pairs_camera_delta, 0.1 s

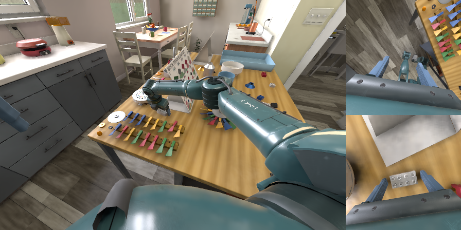R -65 -24 721, 18 49 86, 86 35 -38, 88. L -345 31 223, -2 72 69, 90 -28 32, 73. Base. Head -20 44. Camera 1298, 0 -72 -69

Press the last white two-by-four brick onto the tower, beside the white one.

R: grip=-40 | L: position x=+0 y=+0 z=+0 | base forward=+0 left=+0 turn_left=+0.0 | head pan=+0.1 tilt=+0.0
